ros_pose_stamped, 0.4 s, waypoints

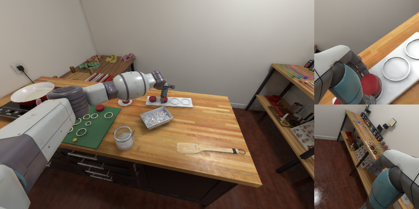R 422 -585 1307, 0 0 -100, 69 -72 0, 119, tips 21 -14 152, 30 130 154, 6 130 155. L 888 117 939, -1 0 -100, -100 4 1, 50, tips 21 -21 153, 29 -94 154, 6 -89 154. Base. Head 12 41. Camera 149 17 1524, 74 15 -66, 20 -98 0
right_pose: {position: {x: 0.4217, y: -0.5849, z: 1.3071}, orientation: {x: -0.928, y: -0.372, z: 0.000, w: 0.000}}
right_gripper: {position: 0.1190}
right_thumb: {thumb_x: 0.0213, thumb_y: -0.0136, thumb_z: 0.1519}
right_index: {index_x: 0.0299, index_y: 0.1296, index_z: 0.1536}
right_middle: {middle_x: 0.0058, middle_y: 0.1303, middle_z: 0.1545}
left_pose: {position: {x: 0.8878, y: 0.1175, z: 0.9391}, orientation: {x: 0.694, y: -0.720, z: -0.002, w: 0.003}}
left_gripper: {position: 0.0502}
left_thumb: {thumb_x: 0.0208, thumb_y: -0.0207, thumb_z: 0.1532}
left_index: {index_x: 0.0295, index_y: -0.0936, index_z: 0.1543}
left_middle: {middle_x: 0.0061, middle_y: -0.0890, middle_z: 0.1543}
base: {forward: 0.0000, left: 0.0000, turn_left: 0.000}
head: {pan: 0.202, tilt: 0.720}

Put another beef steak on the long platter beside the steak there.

right_pose: {position: {x: 0.4220, y: -0.5848, z: 1.3072}, orientation: {x: -0.928, y: -0.372, z: 0.000, w: 0.000}}
right_thumb: {thumb_x: 0.0212, thumb_y: -0.0135, thumb_z: 0.1519}
left_pose: {position: {x: 0.8877, y: 0.1175, z: 0.9391}, orientation: {x: 0.694, y: -0.720, z: -0.002, w: 0.004}}
left_gripper: {position: 0.0525}
left_thumb: {thumb_x: 0.0209, thumb_y: -0.0196, thumb_z: 0.1532}
left_index: {index_x: 0.0295, index_y: -0.0947, index_z: 0.1543}
left_middle: {middle_x: 0.0061, middle_y: -0.0900, middle_z: 0.1543}
base: {forward: 0.0000, left: 0.0002, turn_left: 0.000}
